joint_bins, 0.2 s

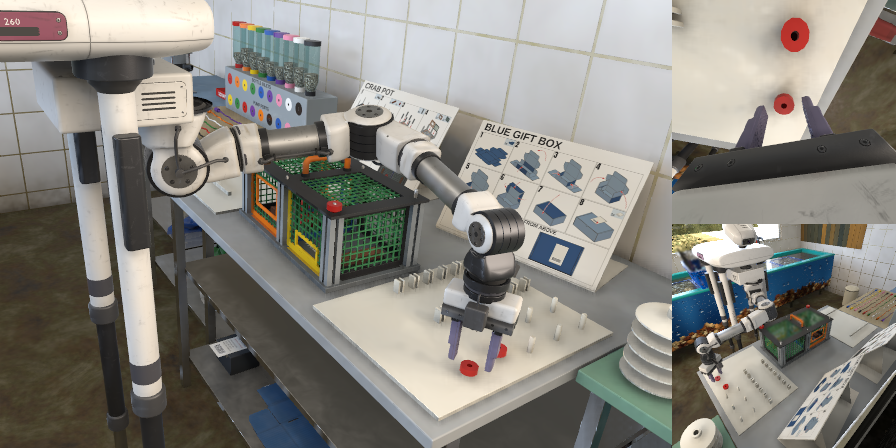R joints 14 99 100 88 80 81 -129, 551 -476 841, 0 0 -100, 49 -87 0, 49. Torso joints 584. Base. Camera -86 -980 1405, 52 75 -41, 83 -55 6

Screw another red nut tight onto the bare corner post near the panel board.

129 125 131 127 131 125 128 114 128 128 128 128
